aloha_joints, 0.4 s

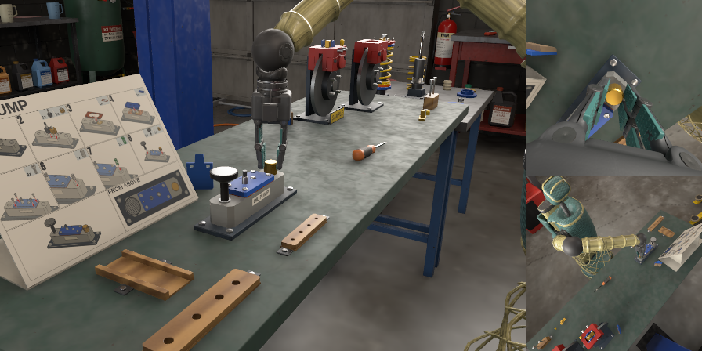R joints 129 8 49 97 132 58 136, 709 104 91, 0 2 -100, -96 -28 -1, 27. Torso joints 469. Camera 326 1094 453, 35 -87 -36, -93 -38 0
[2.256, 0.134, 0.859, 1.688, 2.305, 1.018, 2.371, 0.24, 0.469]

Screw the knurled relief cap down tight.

[2.258, 0.133, 0.857, 1.687, 2.307, 1.018, 2.380, 0.43, 0.469]
